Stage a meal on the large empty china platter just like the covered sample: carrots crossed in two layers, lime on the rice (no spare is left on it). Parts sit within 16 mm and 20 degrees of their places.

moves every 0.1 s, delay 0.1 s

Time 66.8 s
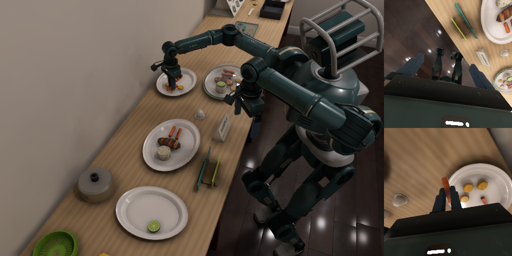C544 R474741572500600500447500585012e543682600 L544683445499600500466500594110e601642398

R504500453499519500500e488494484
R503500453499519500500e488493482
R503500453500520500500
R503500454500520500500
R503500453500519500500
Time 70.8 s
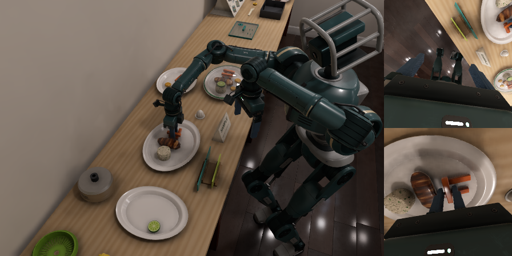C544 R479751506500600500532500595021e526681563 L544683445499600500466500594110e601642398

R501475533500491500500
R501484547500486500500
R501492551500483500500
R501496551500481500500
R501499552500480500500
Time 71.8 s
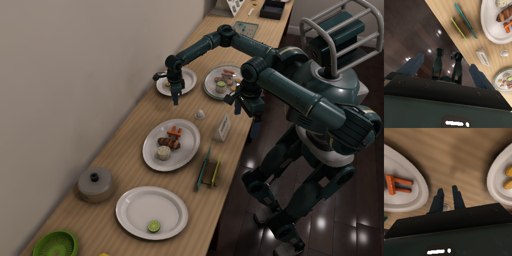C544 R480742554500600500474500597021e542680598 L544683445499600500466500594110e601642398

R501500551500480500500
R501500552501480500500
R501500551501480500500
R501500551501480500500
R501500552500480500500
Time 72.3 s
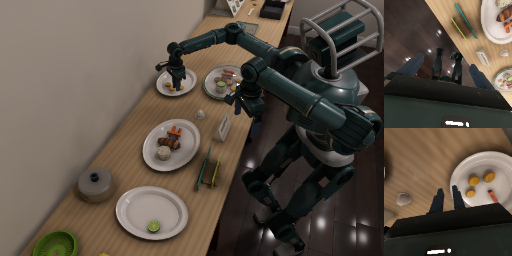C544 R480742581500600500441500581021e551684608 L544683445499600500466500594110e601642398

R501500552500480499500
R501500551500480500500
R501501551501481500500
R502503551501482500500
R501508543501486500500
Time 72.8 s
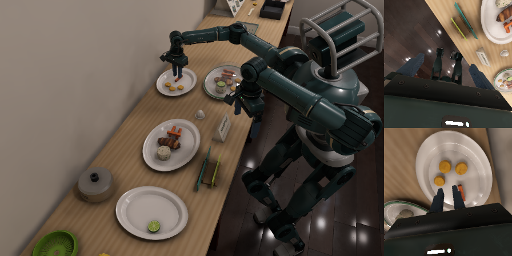C544 R480742608500600500417500556021e556686612 L544683445499600500466500594110e601642398

R500514529500492500500
R500514515
R500507505
hold
hold
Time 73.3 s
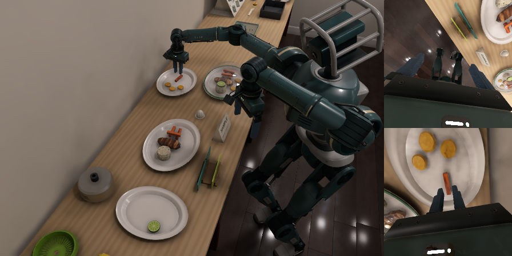C544 R481747619500600500412500547021e555688612 L544683445499600500466500594110e601642398

hold
hold
R499500499
hold
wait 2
R501509500500503500500e500497499
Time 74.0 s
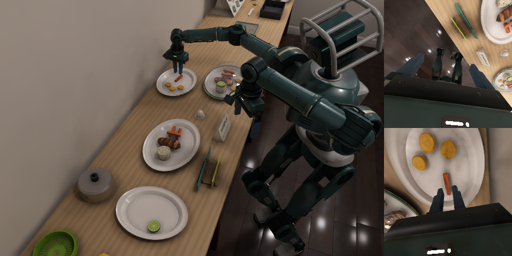C544 R480747619500600500412500547021e555688612 L544683445499600500466500594110e601642398

R502517499500506500500e499499500
R502519499501505499500e499502499
R501518500e499506499
R500513500500501500500e499505499
R500508501e501503500
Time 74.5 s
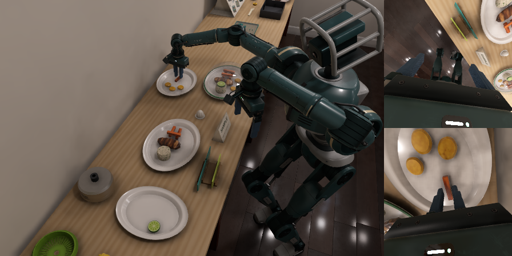C544 R481755619500600501415500552021e554689611 L544683445499600500466500594110e601642398

R500503500
hold
R500500500
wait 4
R500500501
hold
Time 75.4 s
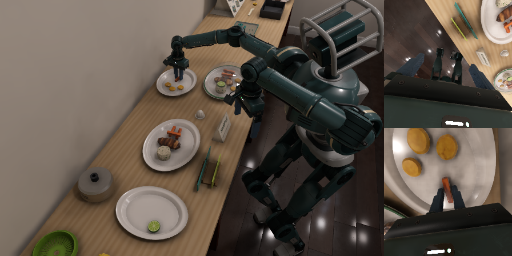C544 R481757619500600500415500553021e554689611 L544683445499600500466500594110e601642398

hold
hold
R500500500500500500489
hold
hold
hold
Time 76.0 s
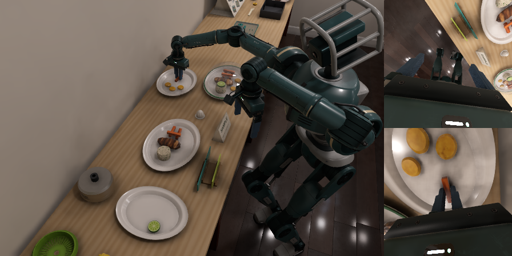C544 R481757619500600500415500553012e554689611 L544683445499600500466500594110e601642398

R500493498
R500481496
R500473487500504500500
R500471473500510500500
R500476461500514500500
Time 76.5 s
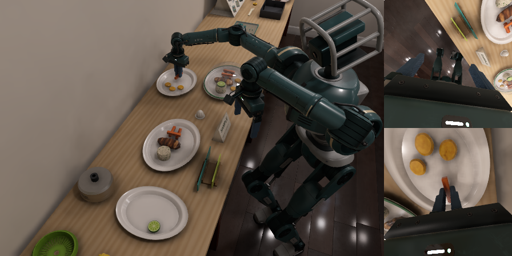C544 R481748615500600500417500556012e556687612 L544683445499600500466500594110e601642398

R500483455500517500500
R500491453500518500500e497493496
R500495452500519500500e494493494
R500498451500519500500e492493492
R500500451499519500500
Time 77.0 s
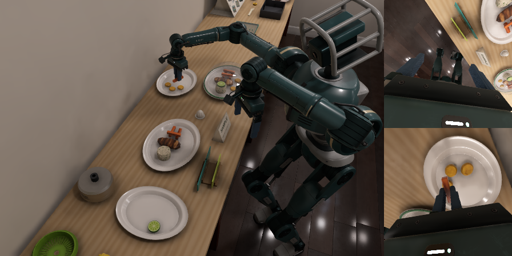C544 R481742591500600501439500579012e553684610 L544683445499600500466500594110e601642398

R500500451499519500500
R501500452500519500500
R500500452500519500500
R500500451499519501500
R500500451499519501500
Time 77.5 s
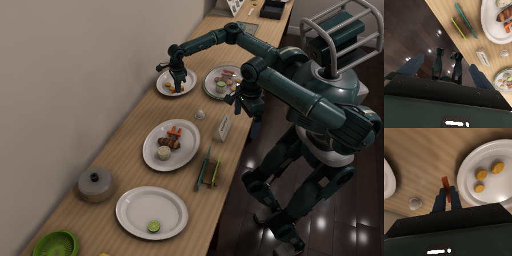C544 R482742565500600500469500595012e545682602 L544683445499600500466500594110e601642398

R500500451500519500500
R500500452500518500500e482492475
R500500452500519500500e482490472
R500500452500519500500
R501501452499519500500
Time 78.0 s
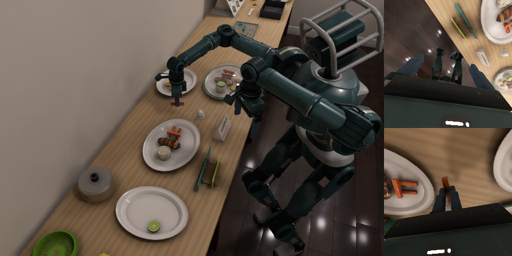C544 R482741539500600500503500600012e536678588 L544683445499600500466500594110e601642398

R501502452499518500500
R500503453500516500500
R500507461500512500500
R500513474500506501500
R500513487500502501500
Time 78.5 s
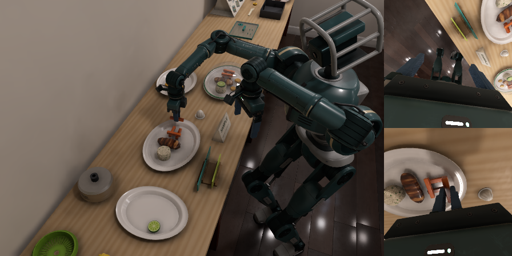C544 R482744516500600500530500595012e529678573 L544683445499600500466500594110e601642398

R500507496
hold
hold
hold
R498507500
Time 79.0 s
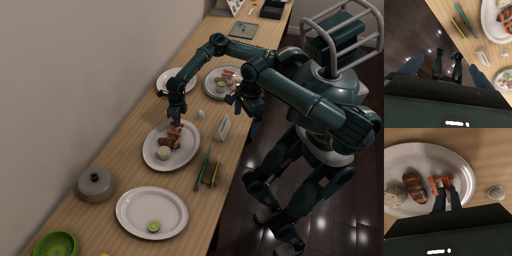C544 R483747514500600500531500595012e529679572 L544683445499600500466500594110e601642398

R497514500499499499500
R497515500
R499510500
R500507500
R500505500
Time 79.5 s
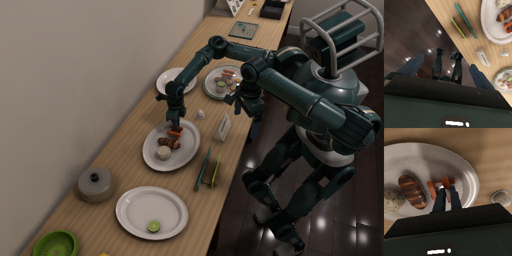C544 R482752514501600499530500595012e528682571 L544683445499600500466500594110e601642398

R500503500
hold
hold
R500501500500500500517
hold
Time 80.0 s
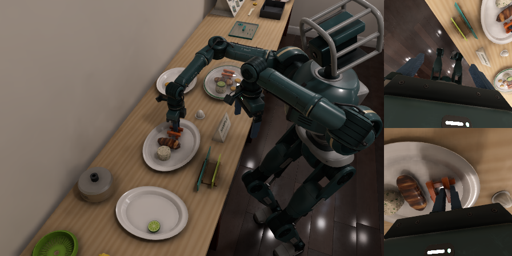C544 R482753514501600499530500595016e528682571 L544683445499600500466500594110e601642398

hold
hold
R500493501
R500481504
R500473515
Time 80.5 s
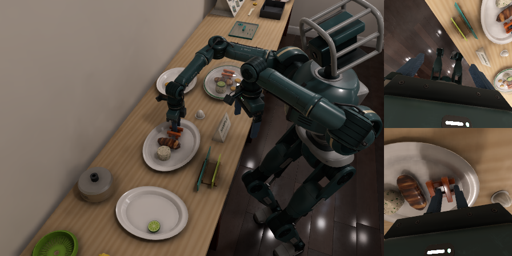C544 R482750515500600499530501595029e528681572 L544683445499600500466500594110e601642398

R501473532500501500500
R501479545500502500500e515489533
R501487551
R502493553501502500500
R502497555
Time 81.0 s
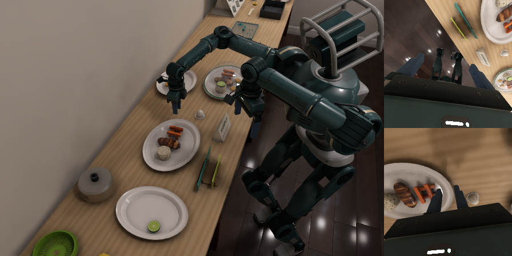C544 R482740538500600499533501595029e536677589 L544683445499600500466500594110e601641398

R502499555501502500500
R502500555
R502500554500502500500
R502500554
R502500554500502500500
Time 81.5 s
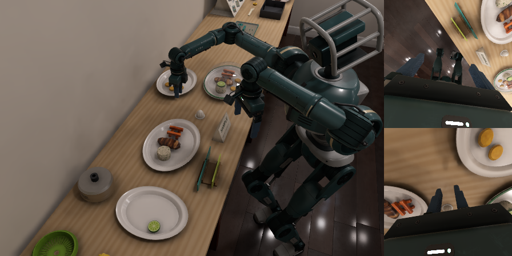C544 R483740567500600499535501593029e548681605 L544683445499600500466500594110e601641398

R502500555501502500500
R502500554
R501501552501501500500
R501505543
R501511529500501500500
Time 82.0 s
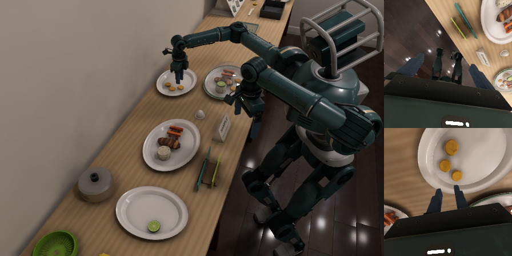C544 R484741594500600500538500593029e556685613 L544683445499600500466500594110e601641398

R500511515
hold
R500501500
hold
R500500500
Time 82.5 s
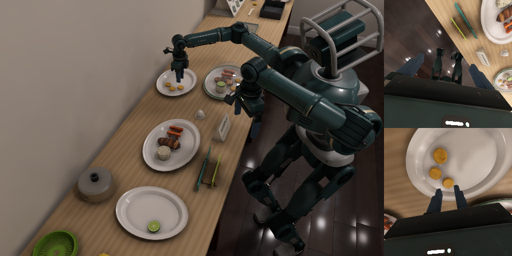C544 R484744598500600500538500592029e557686613 L544683445499600500466500594110e601641398

R500504500500500500514
R501512499
R502518499e499499499
R501519500e498500499
R500518500500501500500
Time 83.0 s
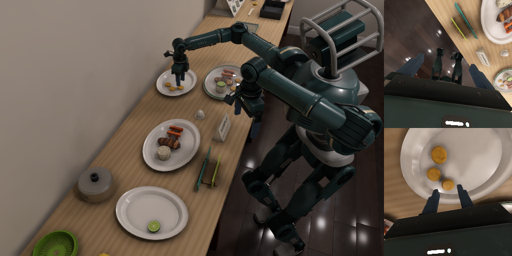C544 R484750597500600500538500592043e557686613 L544683445499600500466500594110e601642398

R500520500
R500517500
R500511500
R501506500
hold
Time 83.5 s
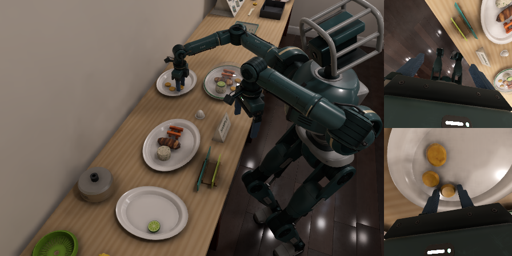C544 R484757597500600500539500592043e556688613 L544683445499600500466500594110e601642398

hold
R500501500500499500488
hold
R500501501501500499500
hold
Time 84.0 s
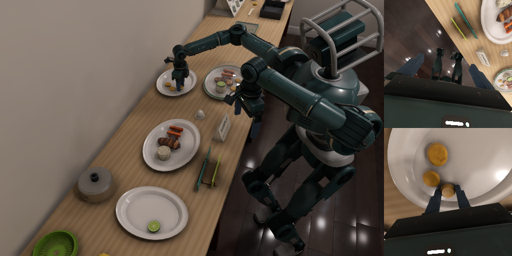C544 R484757597500600500538500592033e556688613 L544683445499600500466500594110e601642398

R501499501
R501489499
R500476493
R501469480
R502470466
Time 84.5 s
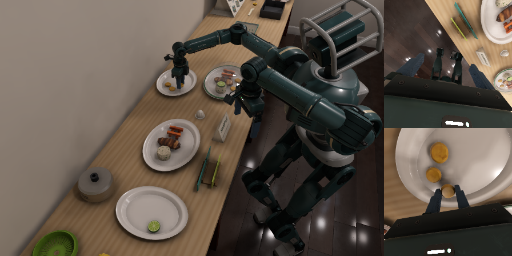C544 R484749594500600501539499592033e556686613 L544683445499600500466500594110e601642398

R504477455
R505485449e490491491
R505493447499500500500e487489488
R505496447
R506499447
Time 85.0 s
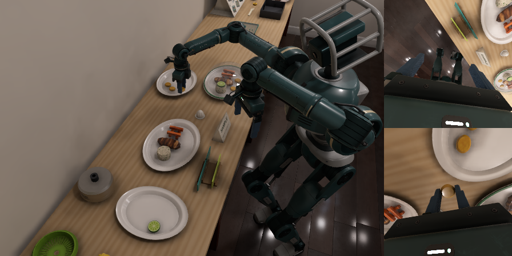C544 R487742568500600500539500592033e550682607 L544683445499600500466500594110e601642398

R506500446
R505500447
R505500447
R505501447e479491471
R505501446
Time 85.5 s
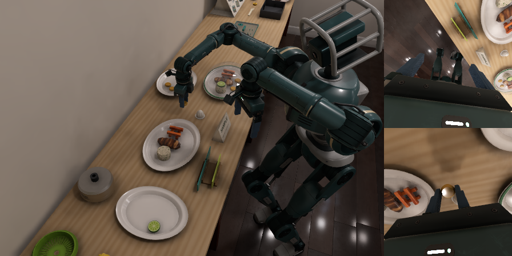C544 R490742539500600501539499592033e540678595 L544683445499600500466500594110e601642398

R505500447
R506500447
R505500447
R505502447
R505506450
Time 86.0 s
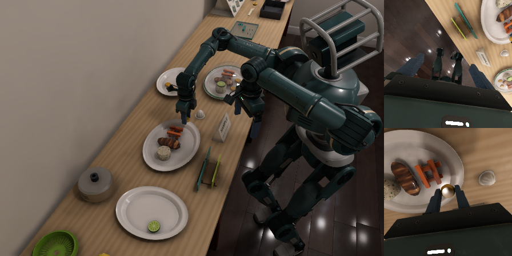C544 R493742511500600501539499592033e530676575 L544683445499600500466500594110e601642398

R505512456499499500500e489501463
R503517470
R502518484
R501513495
hold
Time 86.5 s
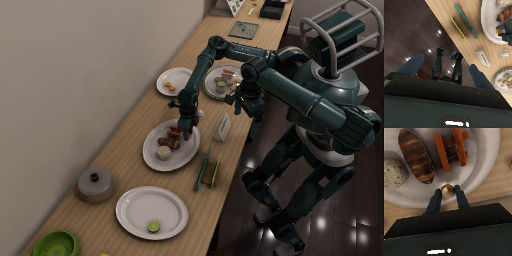C544 R495750497500600500538500593033e527678563 L544683445499600500466500594110e601642398

R500500500
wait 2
R499500500
R498501501
R499506500500501500500
R500511500
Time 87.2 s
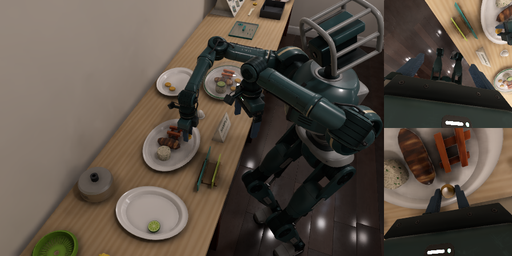C544 R495750497500600500538500592033e527679563 L544683445499600500466500594110e601642398

R500514500
R500513501
R500511500
R500508500
hold
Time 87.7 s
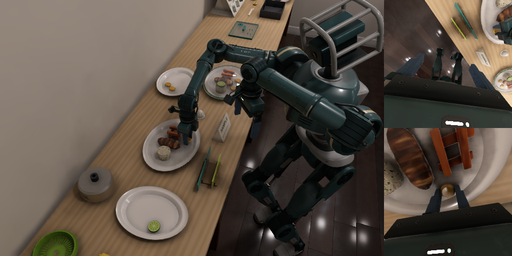C544 R495756497500600500539500592033e526682562 L544683445499600500466500594110e601642398

hold
hold
R500500500500500500511
hold
hold
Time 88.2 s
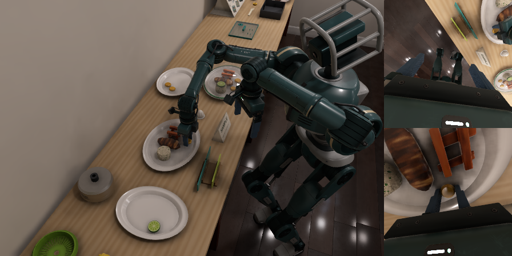C544 R495757497500600500539500592042e526682562 L544683445499600500466500594110e601642398

hold
R500492501
R499479503500499500500
R497468508500495500500
R496464517500488500500
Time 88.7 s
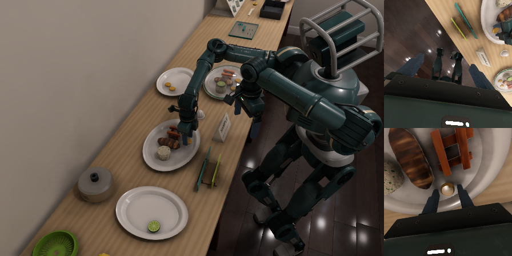C544 R494751498500600500538500593044e527679564 L544683445499600500466500594110e601642398

R495467525500483500500
R493473531500481500500
R492480535501480500500
R492485537501480500500
R492489538500480500500
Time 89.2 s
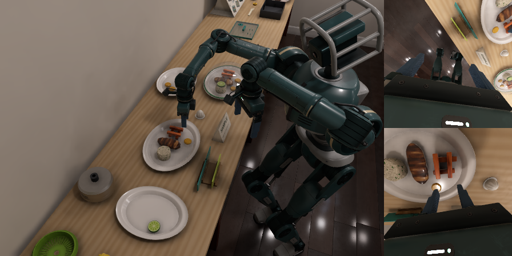C544 R491737513500600500506500600044e531675578 L544683445499600500466500594110e601642398

R491491539500480500500
R491494540500480500500
R491495539500481500500e512500522
R492497540501481500500
R492498540501480500500
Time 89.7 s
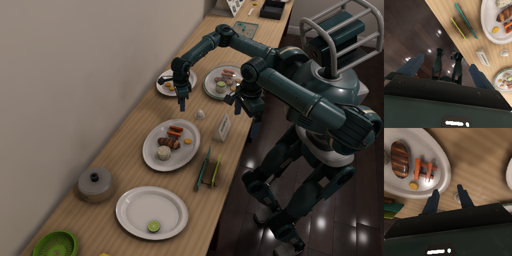C544 R486733534499600500471500596044e538676591 L544683445499600500466500594110e601641398

R491499540500480500500
R491500539500480499500
R492500540501480499500
R491500540501480500500
R491500540500480500500
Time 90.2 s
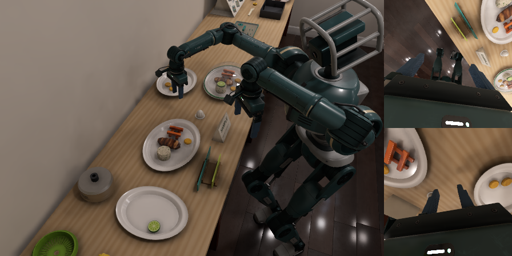C544 R482732555500600500438500579044e543679599 L544683445499600500466500594110e601641398

R491500540500480500500
R491501540500480500500
R492502540500480500500
R492505539501480500500
R492507539501480500500e504501504
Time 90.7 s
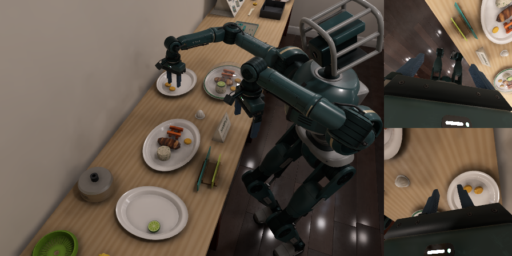C544 R477733576500600500414500551044e547682604 L544683445499600500466500594110e601641398

R492513537500481500500
R492520535500481500500
R494526528500485500500
R496526517500492500500
R499520507501497500500
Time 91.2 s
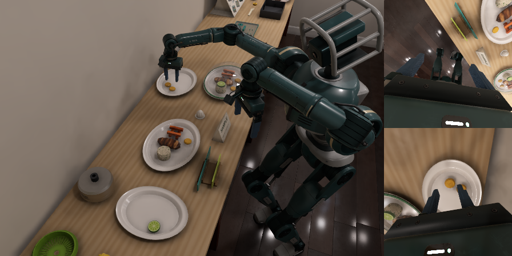C544 R473743594500600500403500523044e547685605 L544683445499600500466500594110e601642398

R500510501
hold
hold
R501510500499500500500
R501520501
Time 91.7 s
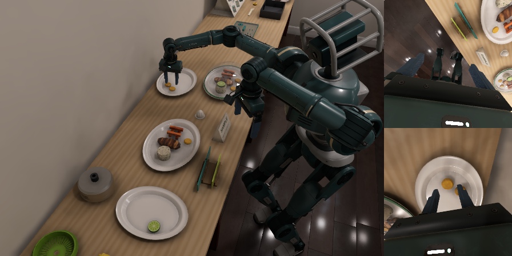C544 R473747594500600500402500521044e547686605 L544683445499600500466500594110e601642398

R501524501
R500521500500501500500
R500514499
R500508500
hold
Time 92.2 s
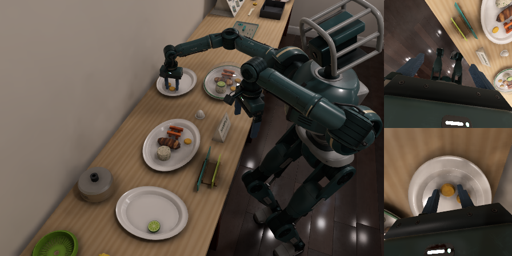C544 R473757595500600500403500522044e546689604 L544683445499600500466500594110e601642398

hold
hold
R500500500500500500488
hold
hold
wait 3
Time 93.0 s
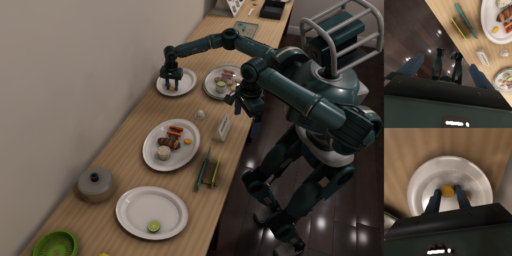C544 R473757595500600500403500522034e546689604 L544683445499600500466500594110e601642398

R500494499
R500481496
R501471486500497500500
R503468471500492500500
R504474457500489500500e498488496
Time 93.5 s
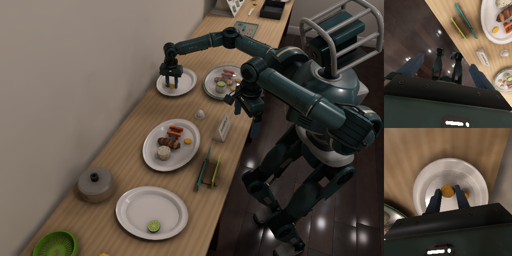C544 R473749591500600500402500519033e547686605 L544683445499600500466500594110e601642398

R505482449500487500500e494488492
R506490446500485499500
R506495445499485499500
R506499444499485500500
R506500445500485500500
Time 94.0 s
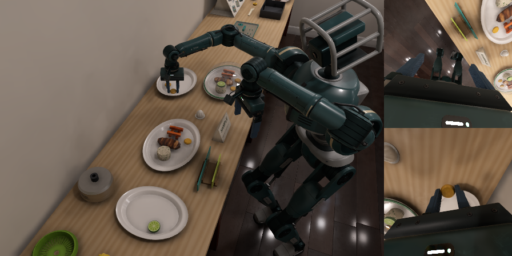C544 R477742563500600500400500494033e542682598 L544683445499600500466500594110e601642398

R505500445500485500500
R505500445499486500500
R506500445499486500500e483496472
R506500445500485500500e484494469
R506500445500485500500e484495466
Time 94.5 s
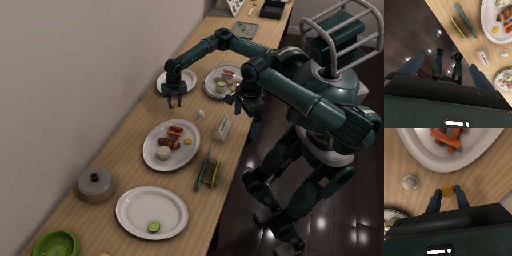C544 R480742534500600500406500467033e533680584 L544683445499600500466500594110e601642398

R506500445499485500500
R506500445499485500500
R506500445500485500500
R505500445500486500500
R506501445500486500500
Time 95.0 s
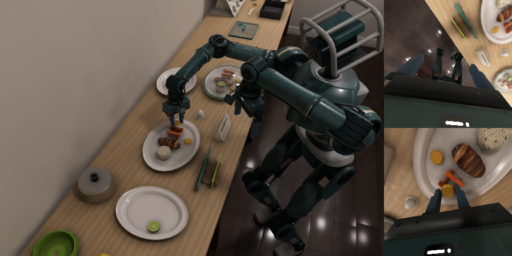C544 R483742505500600500418500443033e526680563 L544683445499600500466500594110e601642398

R506505447500486500500
R505510450499487500500
R504517461499491500500
R502521476
R501517490500499501500
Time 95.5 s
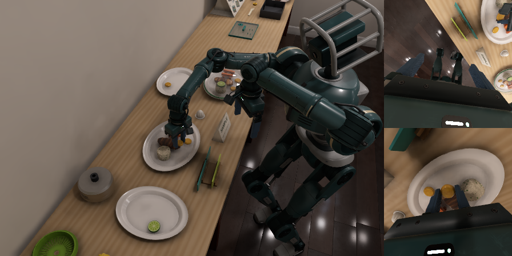C544 R486747480500600500432500427033e525685543 L544683445499600500466500594110e601642398

R500508498
R500502500
hold
hold
R499510500
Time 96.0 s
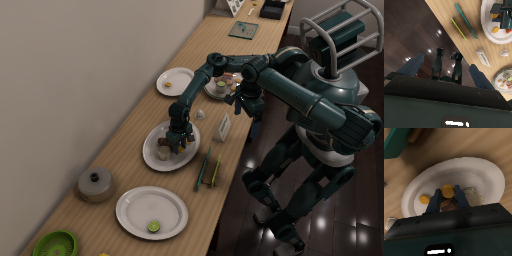C544 R486750478500600500432500426033e525686542 L544683445499600500466500594110e601642398

R498519500
R498517500500500499500
R499510500
hold
hold
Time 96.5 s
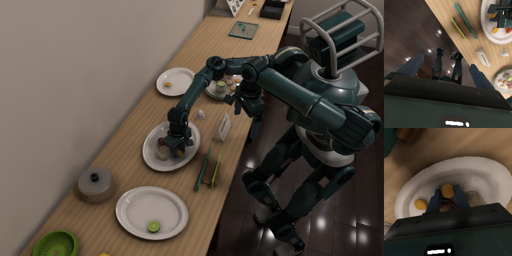C544 R486757478501600500432500426033e525690541 L544683445499600500466500594110e601642398

hold
R500500500500500500511
hold
hold
hold
R500493501
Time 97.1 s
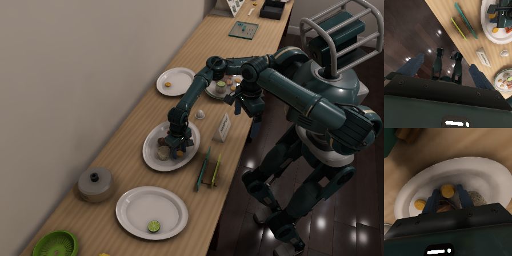C544 R486757478500600500432500426044e525690541 L544683445499600500466500594110e601642398

R499481501500501500500e500487500
R497467503500505500500
R494456506500511501500
R491452511500514501500
R488454515500515500500
